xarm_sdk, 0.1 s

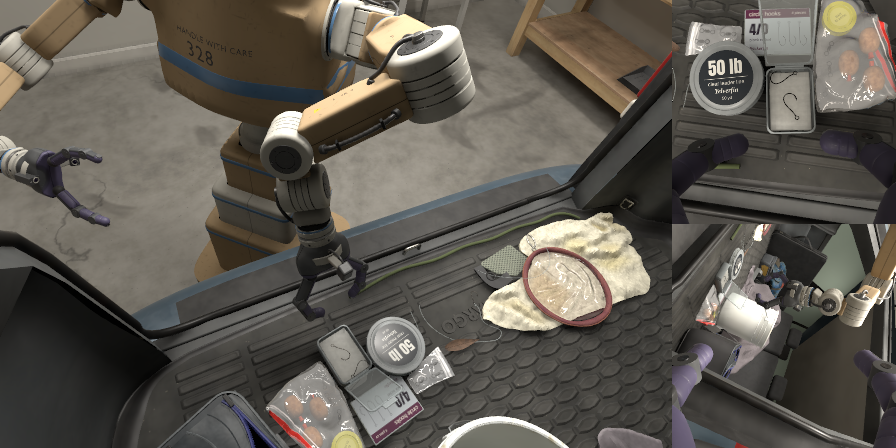R 432 -93 217, -4 100 0, -41 -1 91, 112, tips 0 -65 146, 0 64 147. L 442 379 142, 27 39 -88, 82 -58 -1, 50, tips 0 34 131, 0 -33 132. Camera 726 440 800, -55 -16 -82, -36 93 6
right.set_servo_cartesian([432.3, -92.5, 216.6, 90.3, 24.0, -177.5])
right.set_gripper_position(755)
right.move_thumb(0.0, -64.7, 146.2)
right.move_index(0.0, 63.9, 146.7)
left.set_servo_cartesian([441.8, 378.8, 142.0, -179.5, -28.0, 54.4])
left.set_gripper_position(339)
left.move_thumb(0.0, 33.7, 131.3)
left.move_index(0.0, -33.1, 131.7)

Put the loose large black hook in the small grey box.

finish()
